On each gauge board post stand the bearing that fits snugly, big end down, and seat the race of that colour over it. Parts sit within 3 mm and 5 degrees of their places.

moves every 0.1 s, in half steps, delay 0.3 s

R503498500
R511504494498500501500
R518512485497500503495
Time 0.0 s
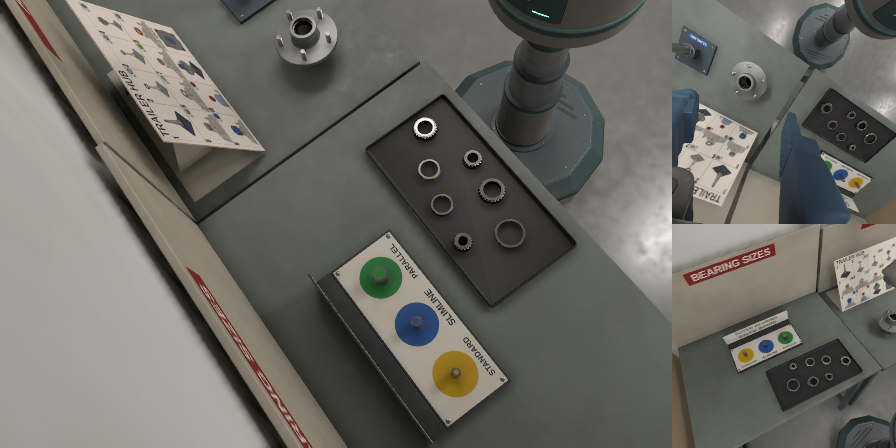C571 R470728440500600501577501436090e543607464

R533526470495500507500
R547540456495502509494
R555550447493504514500
R558554442490508516494
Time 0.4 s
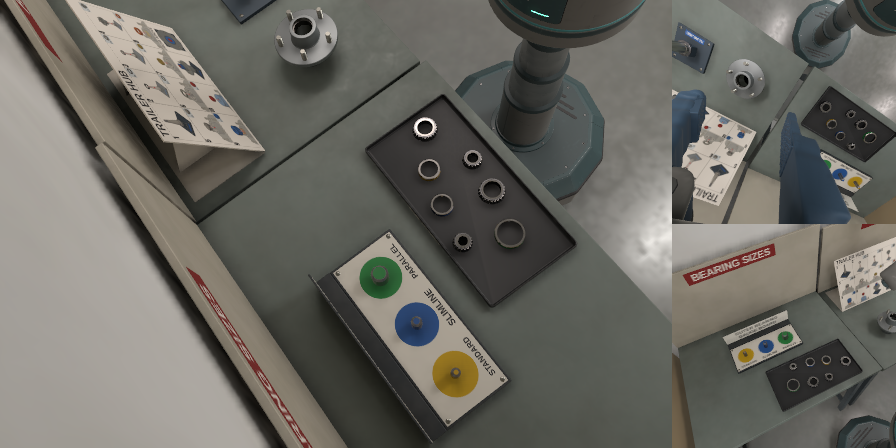C571 R472730438499600500577501436085e544607464

R560556440486512517500
R561558438483512517493
R559558437480512517500
R560556438477514516493
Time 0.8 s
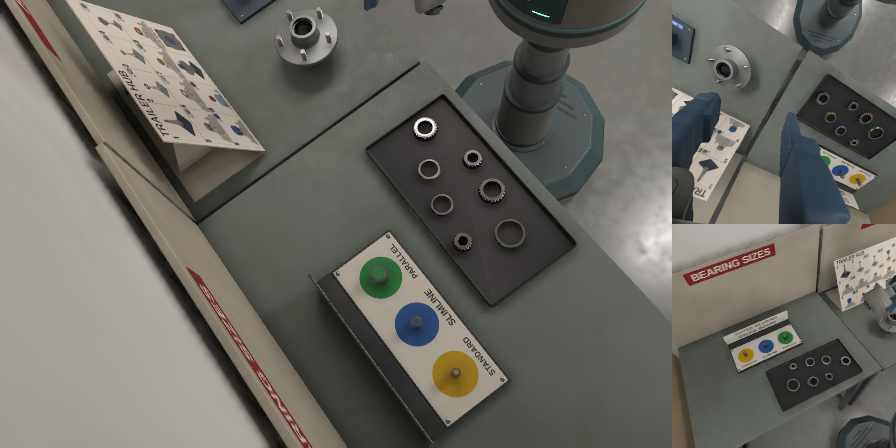C571 R483742426488599494574505433073e547606460

R560556438474514514500
R562556437475512512494
R563556433474510509500
R566556430471508507495
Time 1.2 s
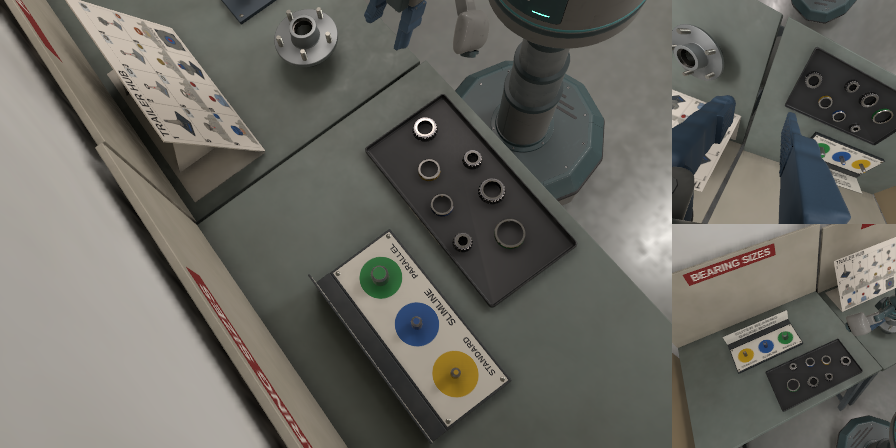C571 R495754413476595482567503425059e547608453

R562558434472504504500
R559560436475500502500
R558562439479496500500
R559566443485492499500
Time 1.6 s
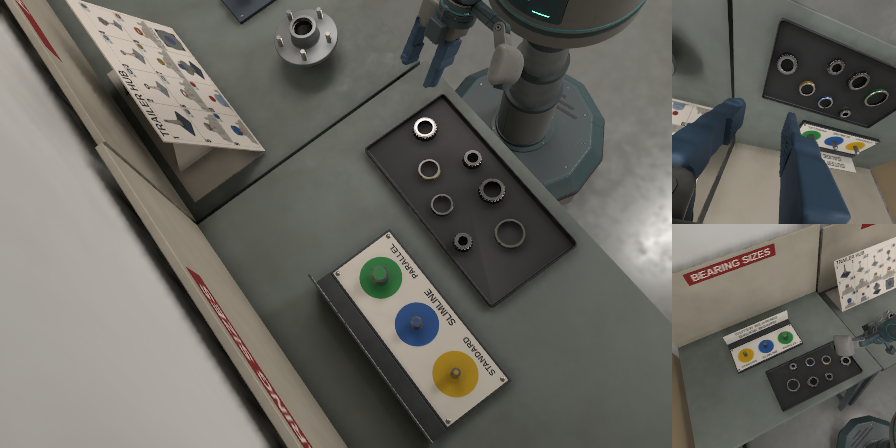C571 R508767399468589467561492421048e543615437

R556570447491486500500
R553576451496484500497
R544580459497484501497
R533580470498488499497
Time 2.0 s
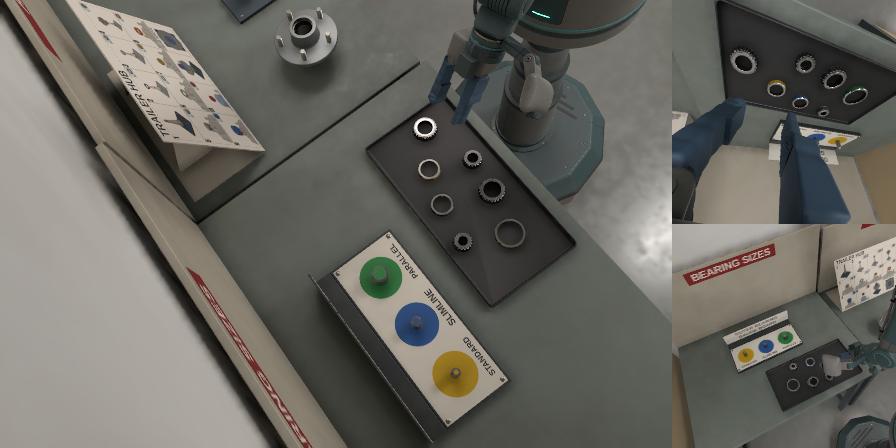C571 R520781385470584455564483425048e540629417

R521566482498492499500
R511544492
R503524499
R501508503
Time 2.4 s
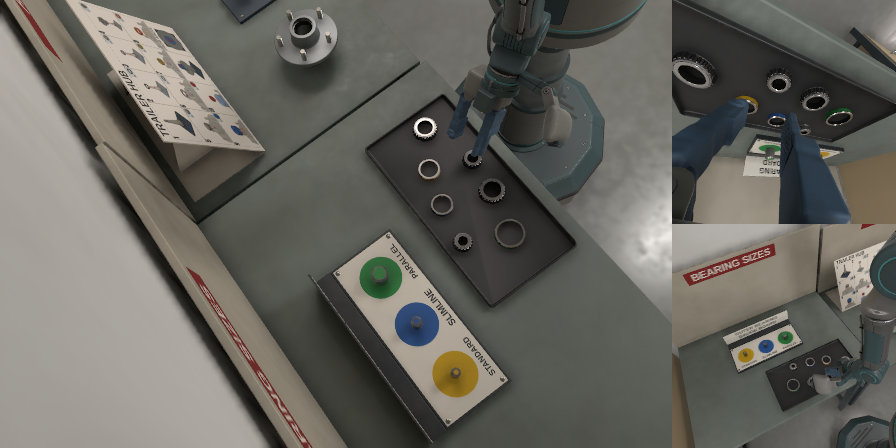C571 R529798377474583451571482432045e541647400

hold
hold
hold
hold
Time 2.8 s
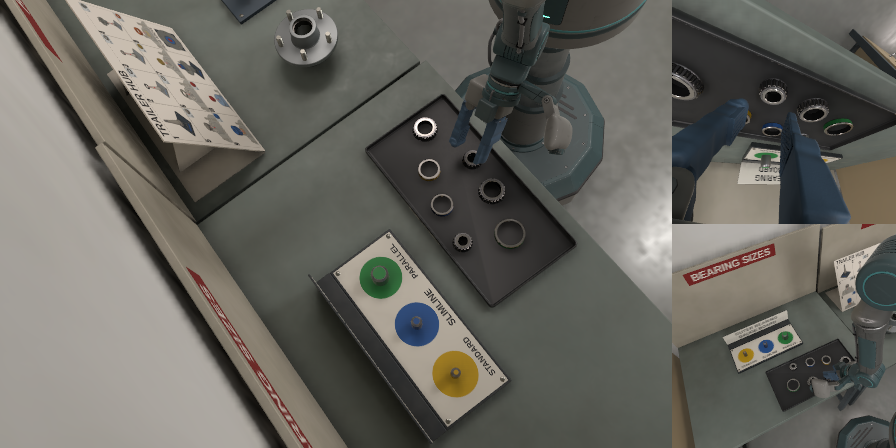C571 R530802376475583451571481432045e540655395

hold
R501496503
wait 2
R501500503
R502512501500498500500
R501524498
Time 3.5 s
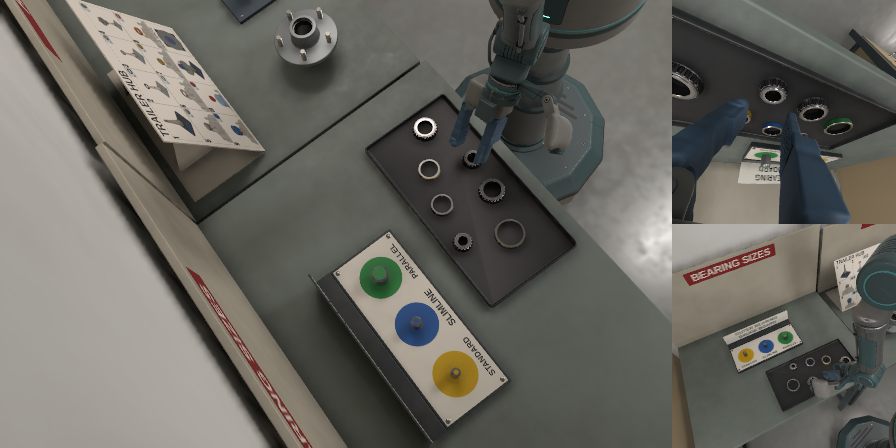C571 R530802376475583451571481432045e540655395

R501530498
R502528501
R501520503
R500514504
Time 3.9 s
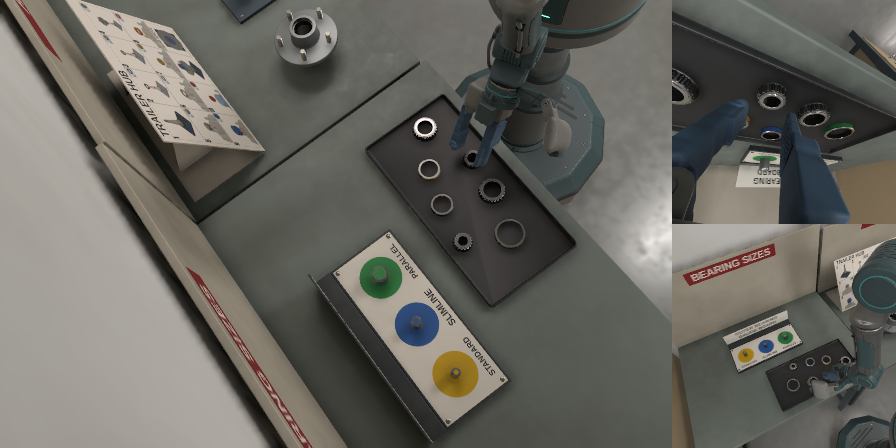C571 R530806376475583450572481433045e539658394

R500506504
hold
hold
R499498502500500500478
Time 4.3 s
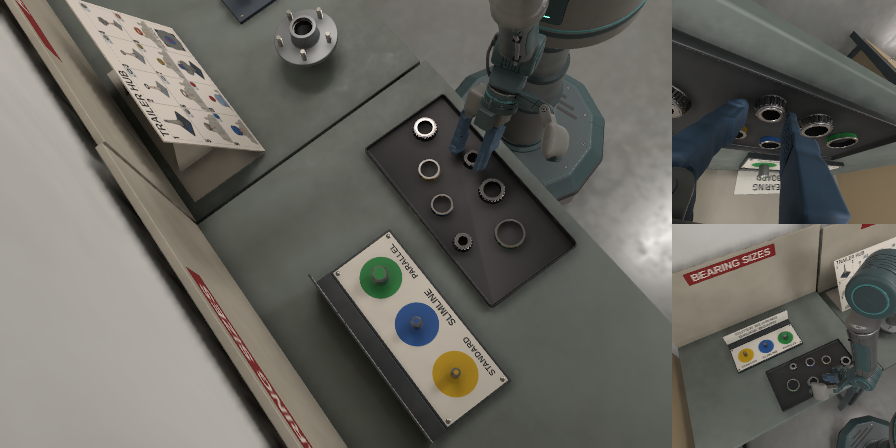C571 R530811376475583450572481433045e538663392

hold
hold
hold
hold
hold
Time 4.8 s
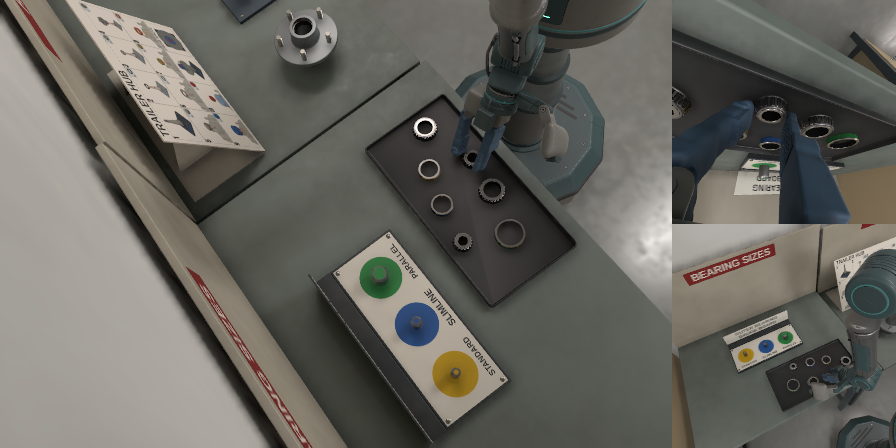C571 R530811376475583450572482433037e538664392

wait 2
R501480503
R499462497
R489454471
R478456439
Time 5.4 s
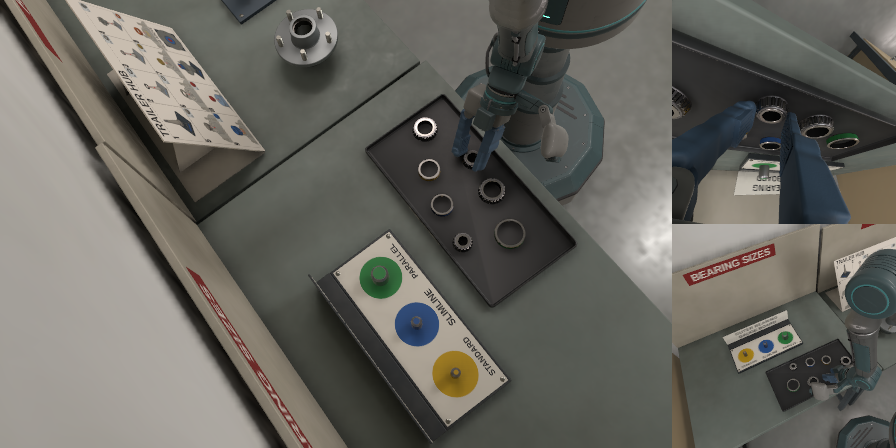C571 R530810376475583450572482433036e538664392

R469466413500498500500
R465476404
R464480403500498500500
R465482402
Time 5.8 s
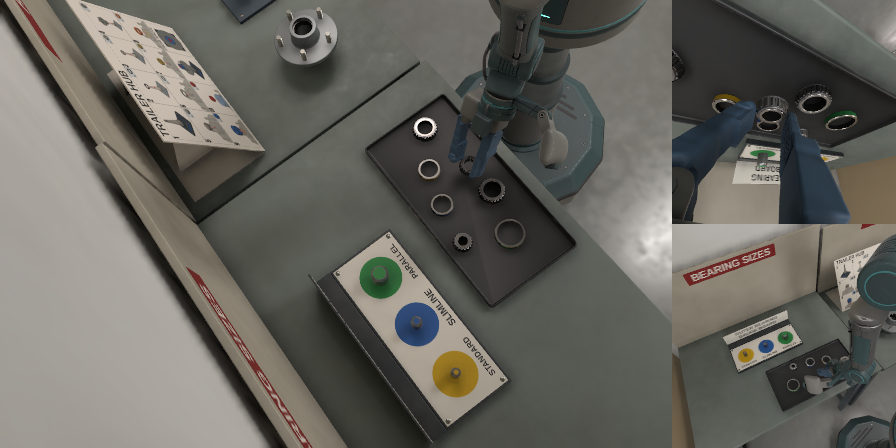C571 R526802367475583450572482433036e541654395

R464482404498498499500
R464482404498496499500
R463482403
R463482403
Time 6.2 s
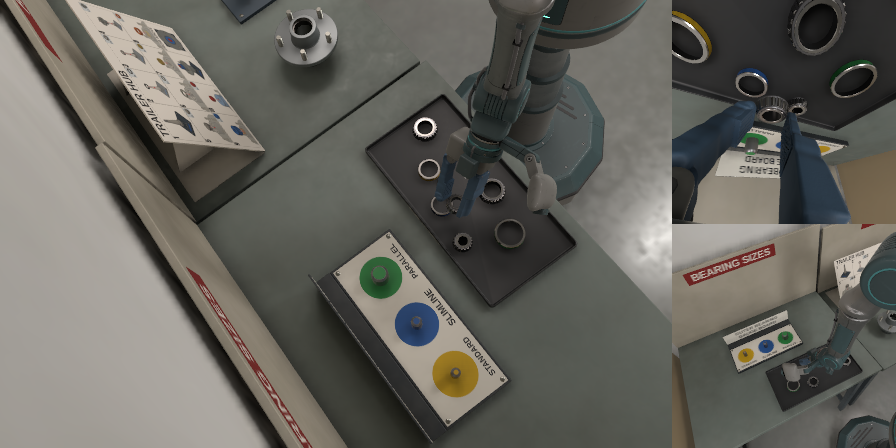C571 R518799346476584451573482434036e543651396

R464482402
R465484404497498501500
R466486404
R465492408498498499500
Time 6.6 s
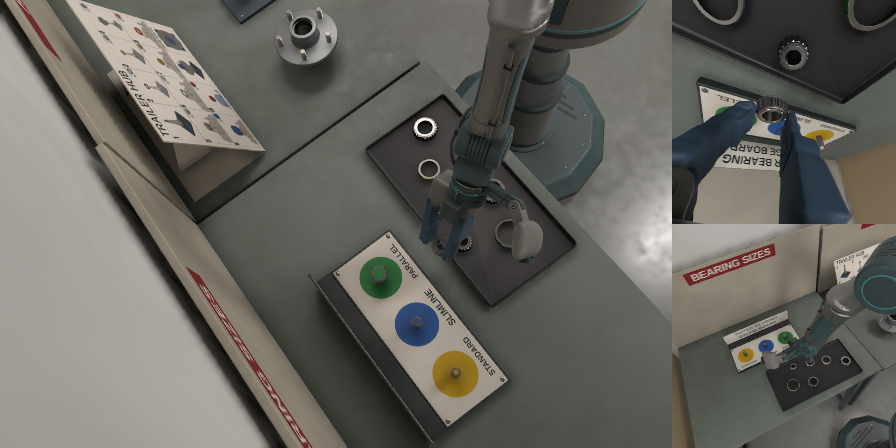C571 R510796325477584451574482435036e543654394

R473494427498498499500
R481496448
R486496458
R487498461
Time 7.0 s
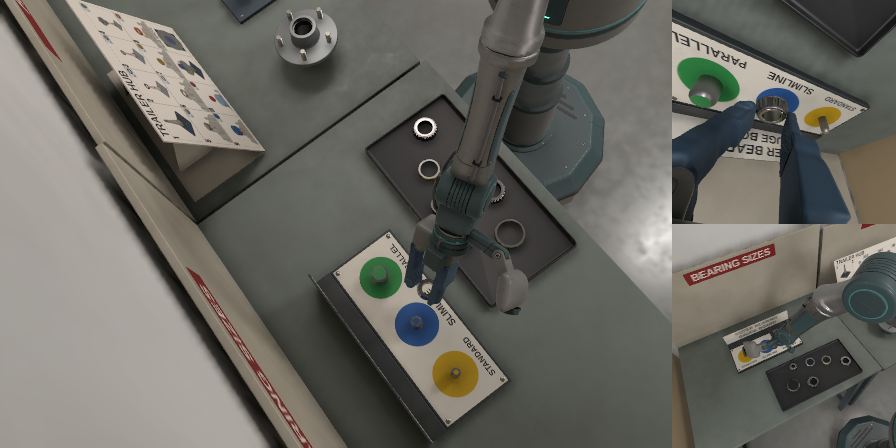C571 R503794306477584450574482435036e541663390

R489500465
R491502473
R494498487
R498496499
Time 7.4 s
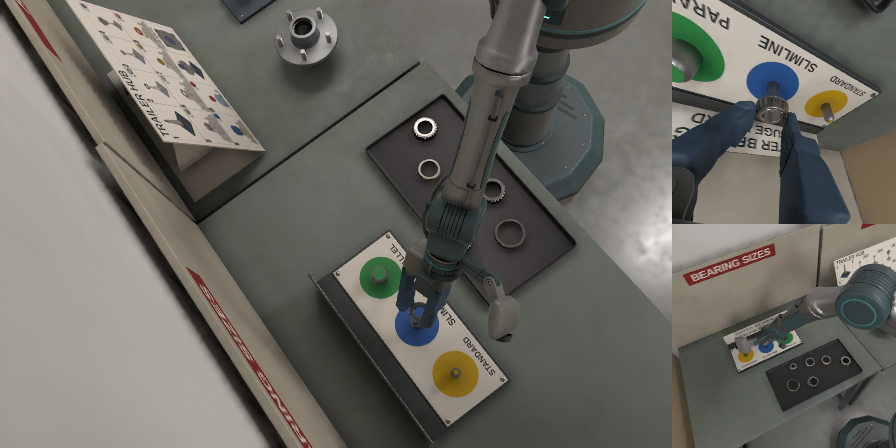C571 R499795295478584450575482436036e540670388

hold
R501496503
R501498503
R499508506
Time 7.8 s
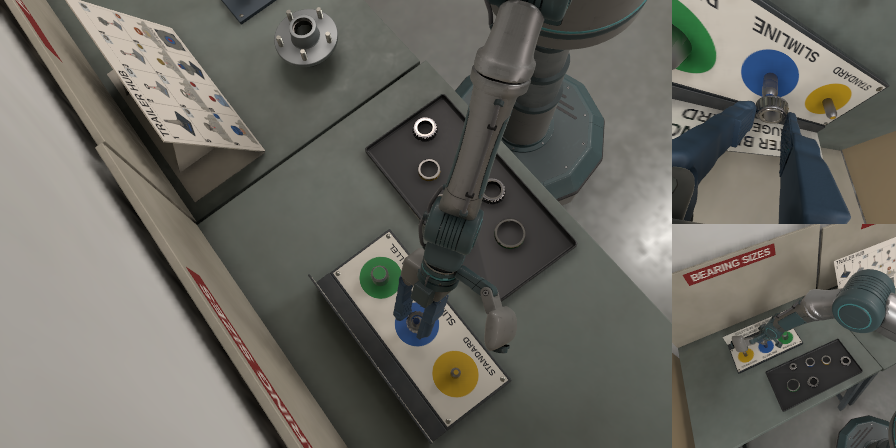C571 R498795292477583450575482436036e540674387

R496516510
R496522510
R500524507
R500524504
R501524503
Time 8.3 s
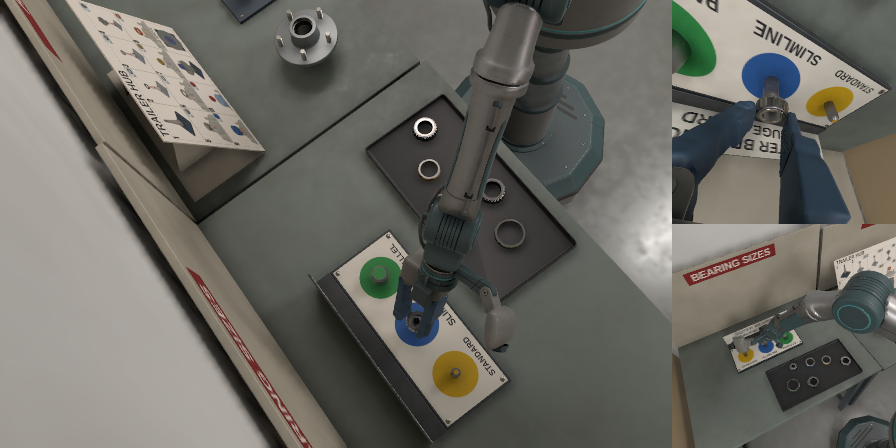C571 R497797292477583450575482436036e540675387

R501524503
R501522503
R501516503
R500510504500500500510
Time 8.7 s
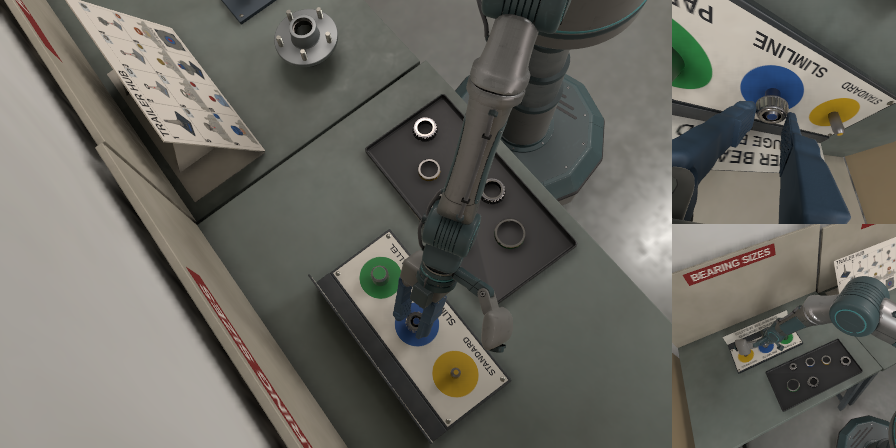C571 R497803293478583450575482436036e539680386

hold
hold
R501498503
hold
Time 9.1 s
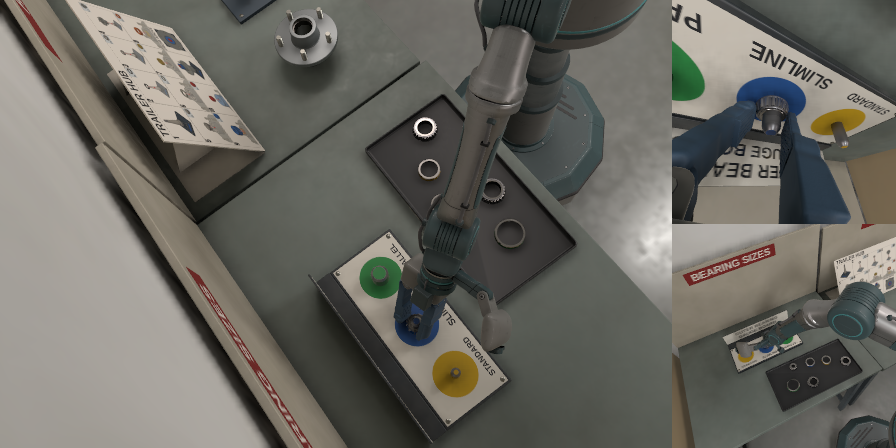C571 R497808293478583450575481436036e539683385

R502496501
hold
hold
hold
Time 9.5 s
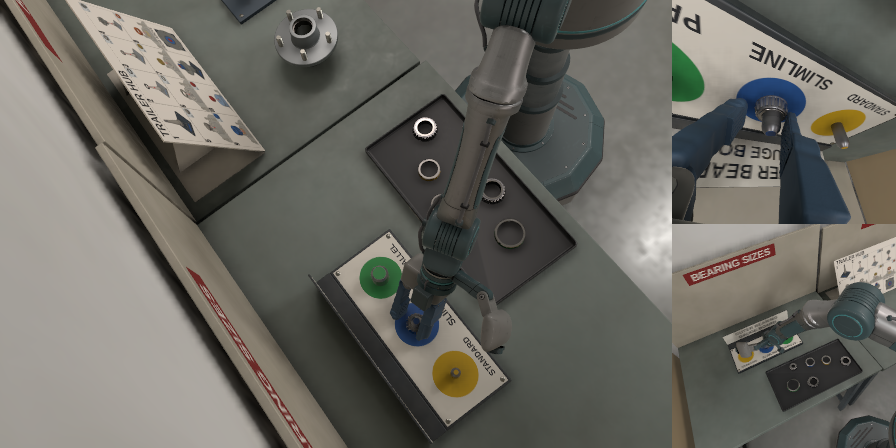C571 R497808293478583450575481436046e539684385

hold
hold
R502494504
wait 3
R501480503
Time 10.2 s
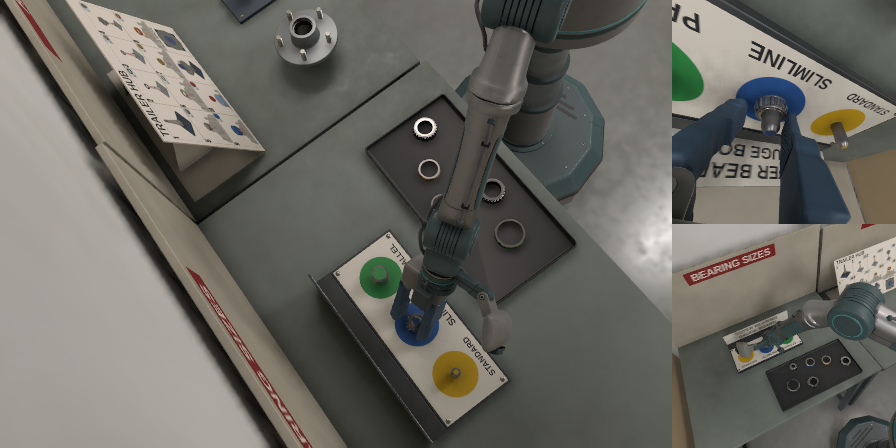C571 R497808293478584450575482436046e539683385

R501460506
R506438518
R510432534
R511450540
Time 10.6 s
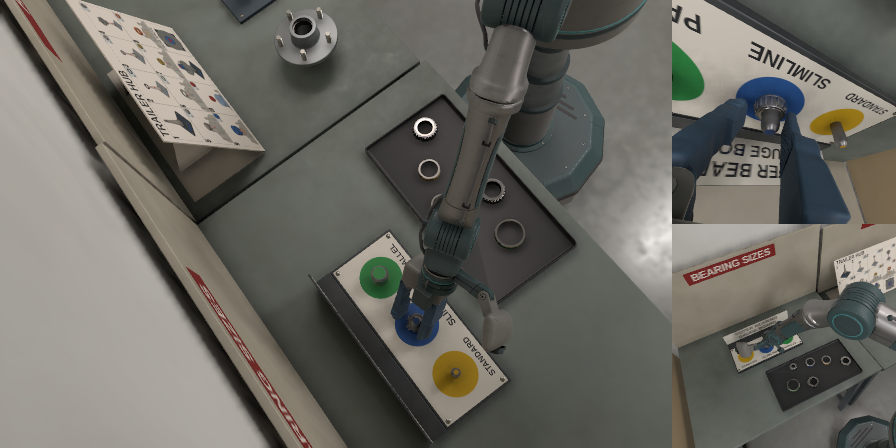C571 R498807293478584450575482436046e539682385

R513476541
R510492541502500501500
R510492541501500503500
R510492544501500503503
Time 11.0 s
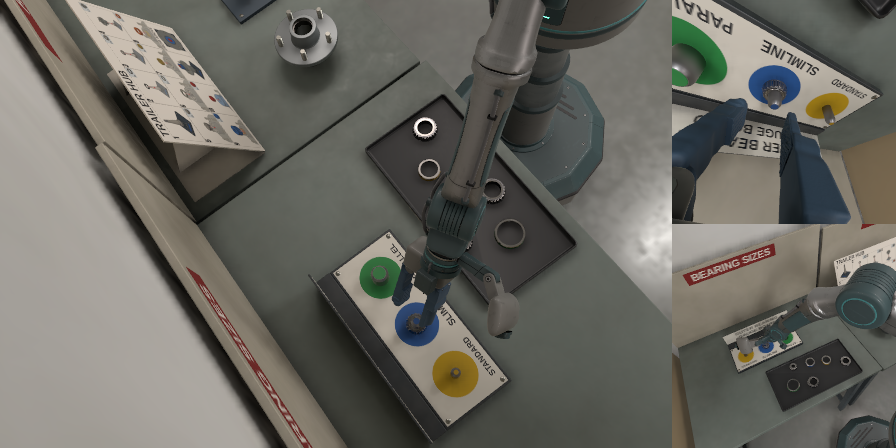C571 R499794298477583449575481436046e540669388

R516492564501500503503
R523496588501498503500
R526502603500498504500
R528508607499498504500
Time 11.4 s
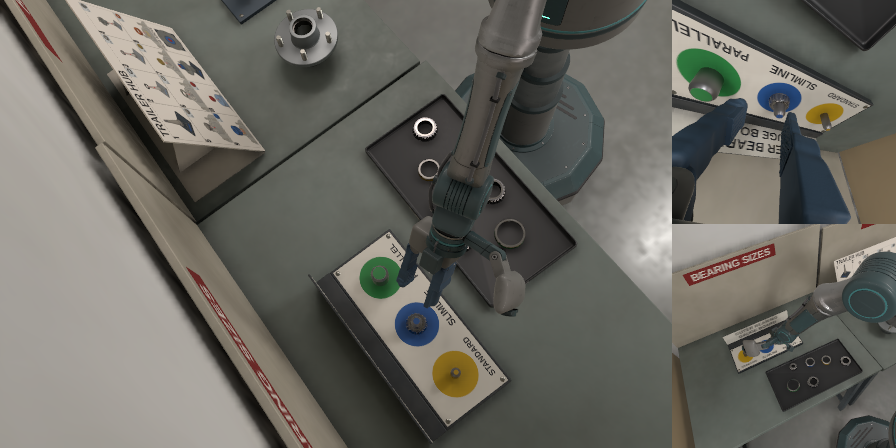C571 R502793306477583449575482436046e541662391

R528512606501498506500
R526514603
R526516597502498504503
R524518589500500503500
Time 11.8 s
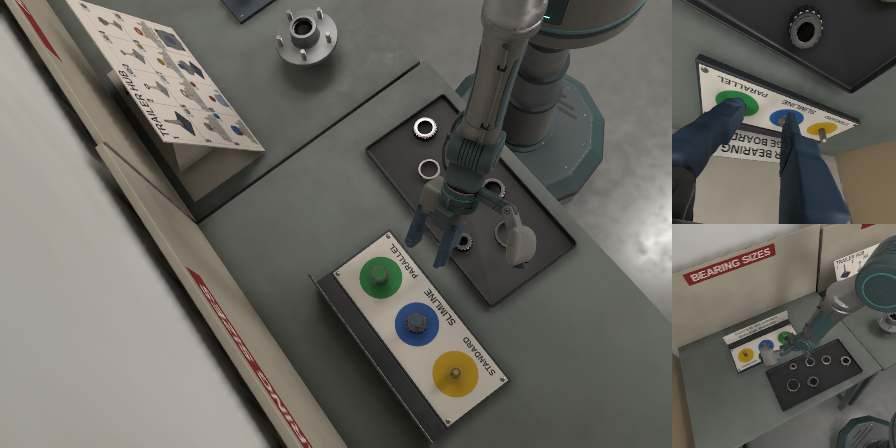C571 R507794326475582449577484438049e541654395

R518520566500500503500
R510520540
R504512518
R502504507
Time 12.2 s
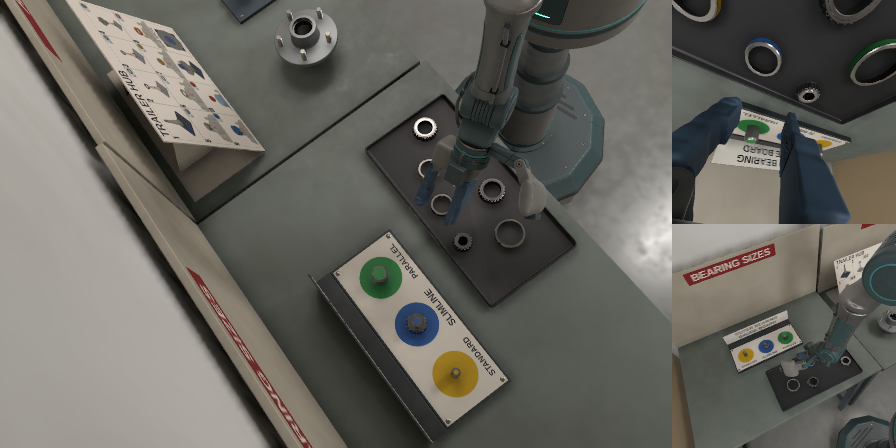C571 R513797346474581448578486439052e540651397

hold
hold
R499508504
R498522503
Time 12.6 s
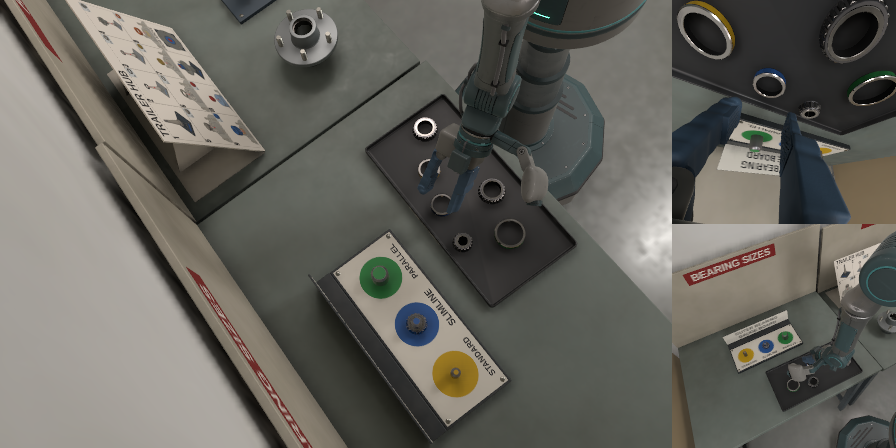C571 R515801351473581448578487439052e539654397

R498530503
R499532504
R501528506500502500500
R499522504
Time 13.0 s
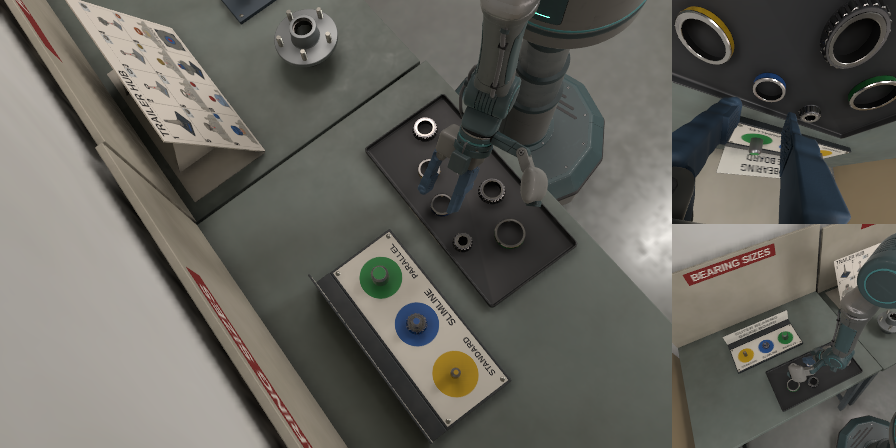C571 R515803352473582449578487439052e538656396

R499514502
R498508503
R500502503
hold
